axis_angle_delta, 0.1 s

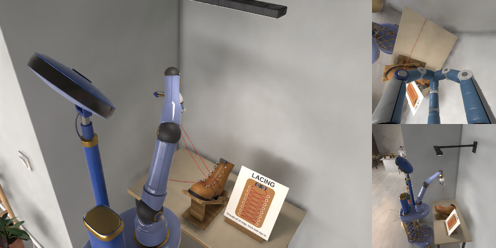R 492 228 1313, 18 10 -98, 98 -10 17, 0, tips 0 -7 134, 5 4 134, -6 4 134. Base. Camera -517 -618 2174, 65 50 -57, 62 -79 2

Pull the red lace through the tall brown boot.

position: 0.0 0.0 0.0; thumb: 0.0 0.6 -0.4; index: -0.6 -0.4 -0.5; middle: 0.7 -0.4 -0.5
